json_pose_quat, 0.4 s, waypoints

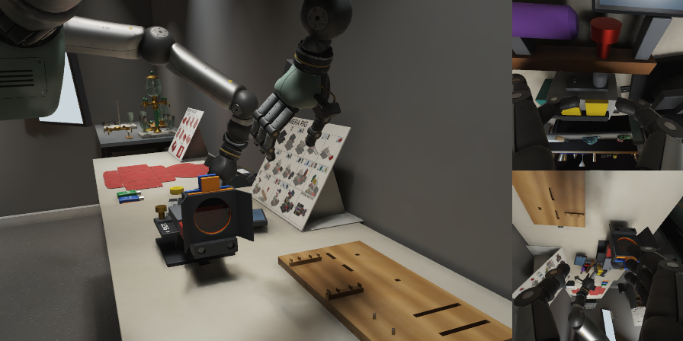R 456 -355 278, 0 47 -88, -100 0 0, 80, tips 0 -50 145, 23 48 147, 0 48 147, -23 48 146. L 495 121 44, -43 17 -89, -43 -90 3, 45, tips 0 33 129, 23 -97 134, 0 -31 131, -23 -95 136. Base. Camera -4 -1038 406, 48 85 -21, 86 -50 -5
{"right": {"position": [0.456, -0.355, 0.278], "rotation": [0.173, -0.684, 0.687, 0.173], "gripper": 0.080, "thumb": [0.000, -0.050, 0.145], "index": [0.023, 0.048, 0.147], "middle": [0.000, 0.048, 0.147], "ring": [-0.023, 0.048, 0.146]}, "left": {"position": [0.495, 0.121, 0.044], "rotation": [0.037, -0.947, 0.215, 0.235], "gripper": 0.045, "thumb": [0.000, 0.033, 0.129], "index": [0.023, -0.097, 0.134], "middle": [0.000, -0.031, 0.131], "ring": [-0.023, -0.095, 0.136]}, "base": [0.000, 0.000, 0.000]}

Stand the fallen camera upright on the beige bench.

{"right": {"rotation": [0.172, -0.685, 0.687, 0.173], "ring": [-0.023, 0.047, 0.147]}, "left": {"position": [0.499, 0.120, 0.044], "rotation": [0.037, -0.947, 0.216, 0.234], "gripper": 0.047, "index": [0.023, -0.103, 0.129], "ring": [-0.023, -0.103, 0.128]}}
